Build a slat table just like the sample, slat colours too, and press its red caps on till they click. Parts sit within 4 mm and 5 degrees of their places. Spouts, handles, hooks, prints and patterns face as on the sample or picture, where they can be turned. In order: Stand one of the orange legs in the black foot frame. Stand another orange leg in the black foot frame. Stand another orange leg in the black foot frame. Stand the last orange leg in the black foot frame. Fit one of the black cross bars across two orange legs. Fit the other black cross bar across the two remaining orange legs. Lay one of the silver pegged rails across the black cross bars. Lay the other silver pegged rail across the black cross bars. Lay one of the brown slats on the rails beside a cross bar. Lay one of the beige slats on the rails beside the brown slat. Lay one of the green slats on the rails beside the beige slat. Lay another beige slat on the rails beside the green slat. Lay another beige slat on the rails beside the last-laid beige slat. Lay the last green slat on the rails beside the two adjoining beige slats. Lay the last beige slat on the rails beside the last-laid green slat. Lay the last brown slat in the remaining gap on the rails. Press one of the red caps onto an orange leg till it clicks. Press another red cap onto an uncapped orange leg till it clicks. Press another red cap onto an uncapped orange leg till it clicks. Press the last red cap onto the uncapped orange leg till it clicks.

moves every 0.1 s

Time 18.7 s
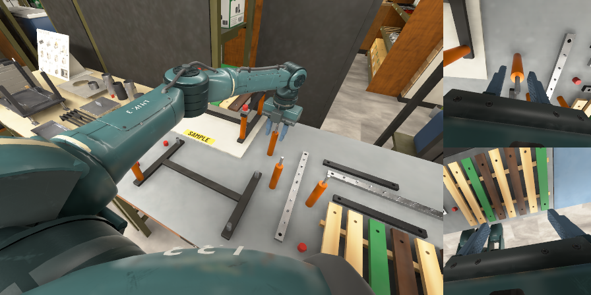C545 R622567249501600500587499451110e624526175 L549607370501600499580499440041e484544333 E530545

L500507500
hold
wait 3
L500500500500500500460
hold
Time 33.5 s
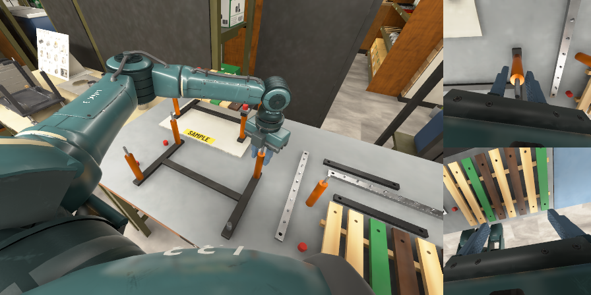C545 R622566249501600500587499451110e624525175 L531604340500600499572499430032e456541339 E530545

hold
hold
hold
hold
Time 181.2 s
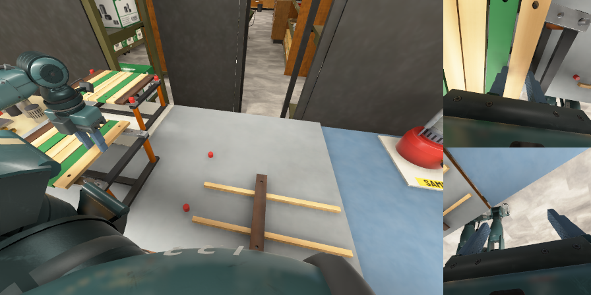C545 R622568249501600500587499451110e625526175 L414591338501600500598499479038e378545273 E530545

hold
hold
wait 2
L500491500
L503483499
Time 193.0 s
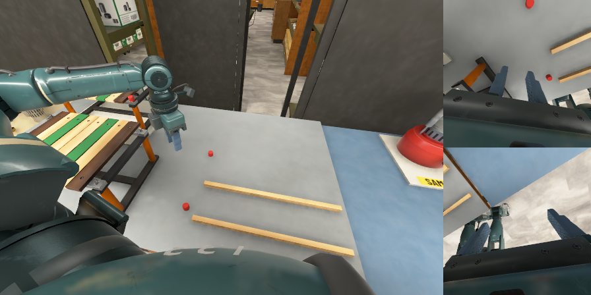C545 R622566249501600500587499451110e625526175 L468597349500600499560499420035e398539315 E530545

L533520521500518500500
L532519523500518499500
L531519523500517499500
L529518523500517500500
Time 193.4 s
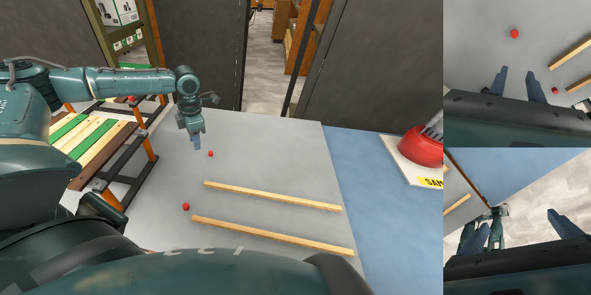C545 R622566249501600500587499451110e625526175 L481606359501600498537498407035e412540326 E530545

L526517522501515500500
L522514520501513500500
L516510516500510499500
L511507511500507500500
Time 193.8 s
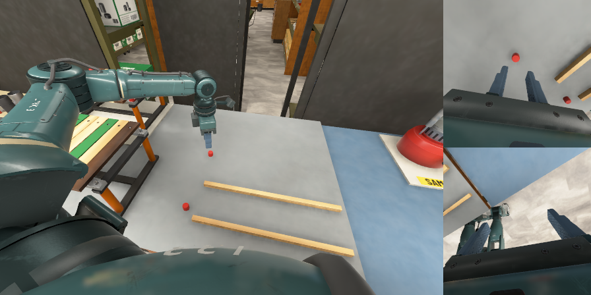C545 R622566249501600500587499451110e624526175 L490611366501600498520498402035e423543332 E530545

L506504506
hold
hold
hold
hold
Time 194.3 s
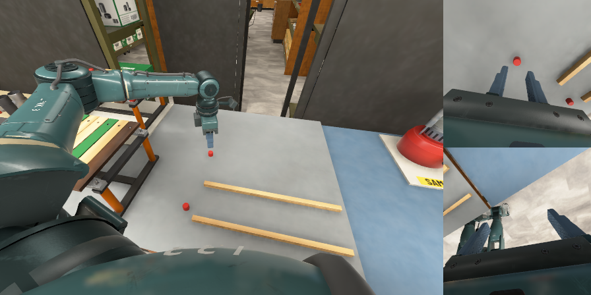C545 R622566249501600500587499451110e625526175 L491612367500600499518499402035e425543333 E530545

L500507500
L500515500e501503500
L500521500e503503501
L500523500
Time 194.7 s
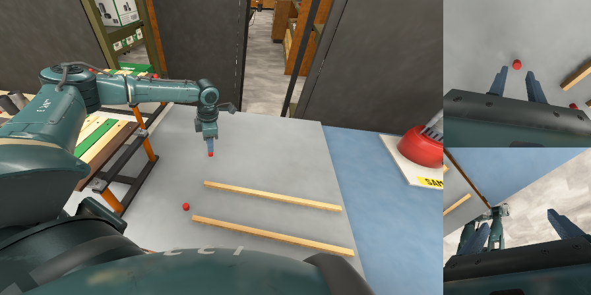C545 R622566249501600500587499451110e625525175 L491619367500600499519499402035e426544333 E530545

L500521500
L500518500
L500514500500500499500
L500510500
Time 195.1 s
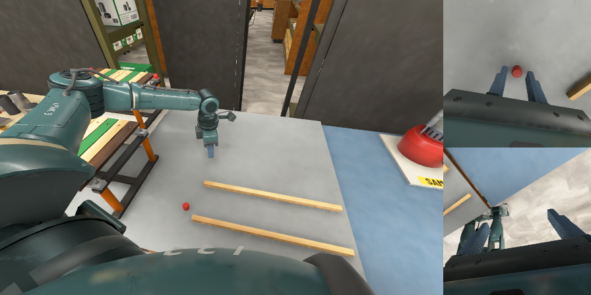C545 R622566249501600500587499451110e624525175 L491626367501600499518499402035e427547334 E530545

hold
L500501500
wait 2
L500500500500500500465
hold
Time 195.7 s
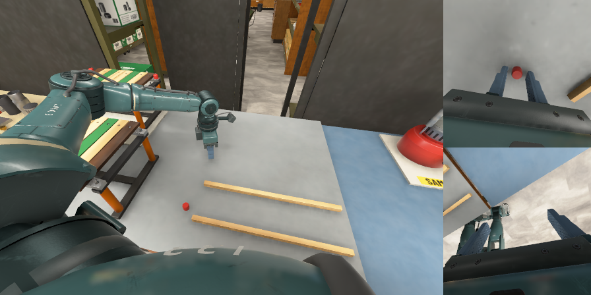C545 R622566249501600500587499451110e624525175 L491627367501600499518499402033e427548334 E530545

hold
hold
hold
hold
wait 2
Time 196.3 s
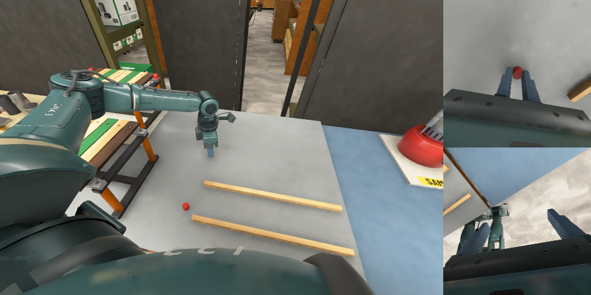C545 R622566249501600500587499451110e624525175 L491627367501600499518499402019e427548334 E530545

L500489500
L500477500
L500466500
L500461500
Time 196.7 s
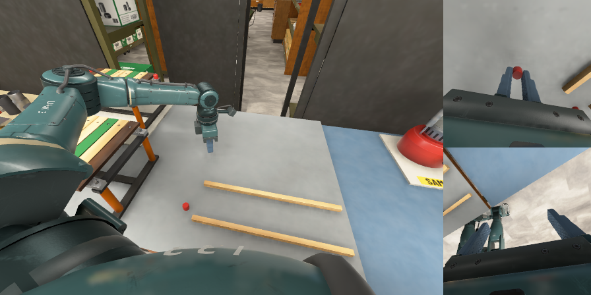C545 R622566249501600500587499451110e624525175 L491618367501600499518499402019e425545333 E530545

L500458500
L500458500e496483499
L500458500e498482499
L500457500
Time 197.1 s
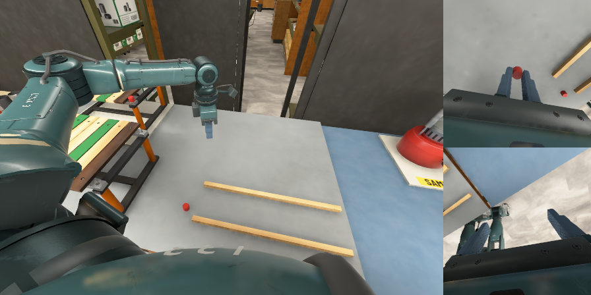C545 R622567249501600500587499451110e625526175 L491601367501600499518499402019e424539333 E530545

L500458500
L500459500
L500469500
L500479500
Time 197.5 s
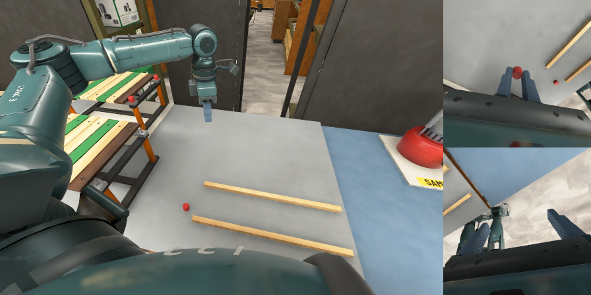C545 R622567249501600500587499451110e625526175 L491584367501600499518499402019e423534332 E530545

L501490500
hold
L500500500
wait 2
B499503502
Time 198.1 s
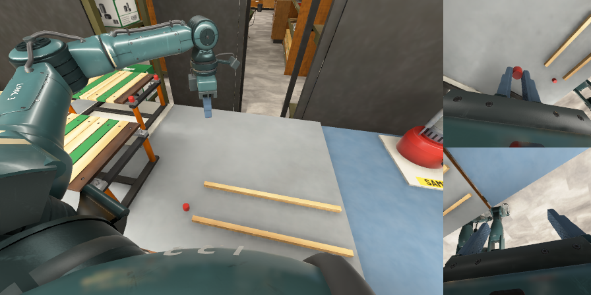C545 R622567249501600500587499451110e625526175 L491581367501600499518499402019e424533332 E530545

B498508506
B497513511
B495518516
B494523520
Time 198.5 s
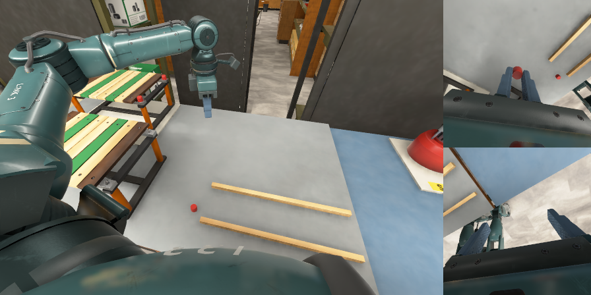C545 R622567249501600500587500451110e624526175 L491581367501600499518499402019e424533332 E530545

B493528523
B492531526
B491533529
B490535530
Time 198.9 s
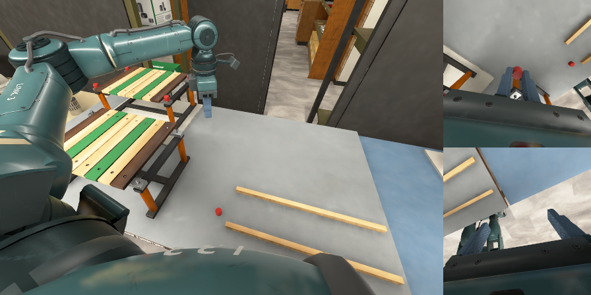C545 R622567249501600500587499451110e624526175 L491581367501600499518499402019e424533332 E530545

B490536531
B490536531
B491535530
B491534529
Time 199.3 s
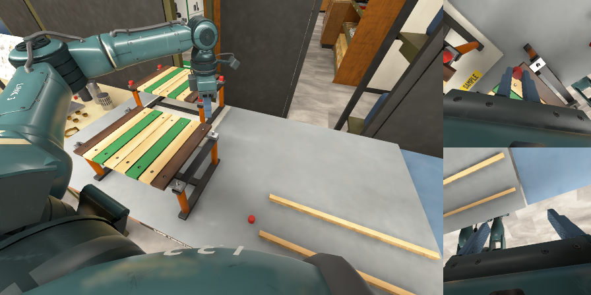C545 R622567249501600500587499451110e625526175 L491581367501600499518499402019e424533332 E530545

B491531527
B492528525
B493525521
B495521518
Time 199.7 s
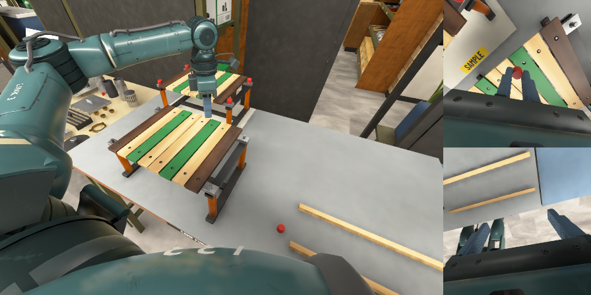C545 R622567249501600500587499451110e625526175 L491581367501600499518499402019e424533332 E530545

B496516514
B498511509
B499505504
hold
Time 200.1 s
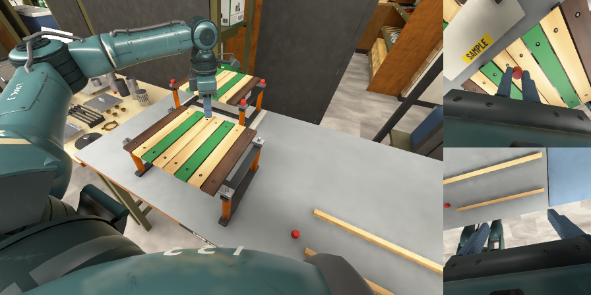C545 R622567249501600500587499451110e625526175 L491581367501600499518499402019e424533332 E530545

hold
hold
hold
L506501497500503500500
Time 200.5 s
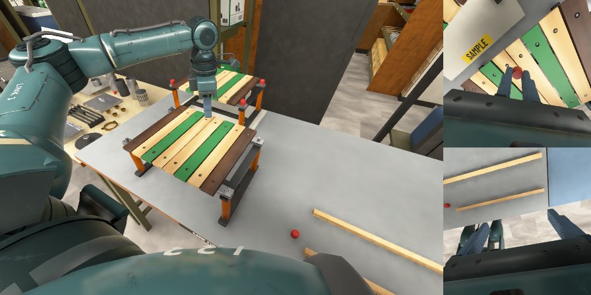C545 R622567249501600500587499451110e625526175 L491581367501600499518499402019e424533332 E530545

L514501493500507500500
L522501489500511500500
L527502487500514500500
L532502485500517500500
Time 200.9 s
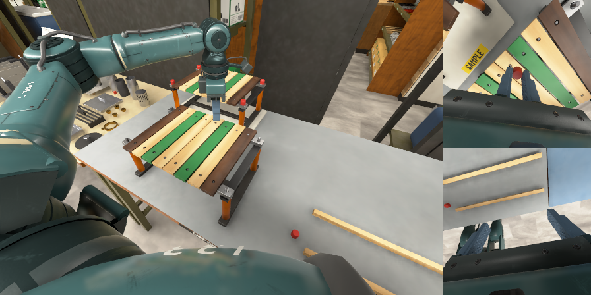C545 R622567249501600500587499451110e625526175 L499582363501600499503499400019e429533335 E530545

L535502483500518500500
L535501483500518500500
L535501483500518499500e526497505
L535500483500518499500e527496504
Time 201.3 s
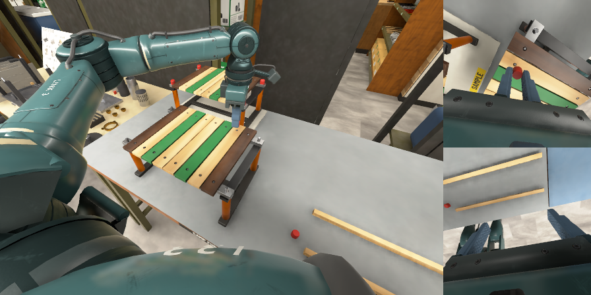C545 R622567249501600500587499451110e625526175 L514583356500600499476499403019e441533337 E530545

L534500484500518500500e528497503
L530501485500516500500
L525502488500513500500
L516506492500508500500
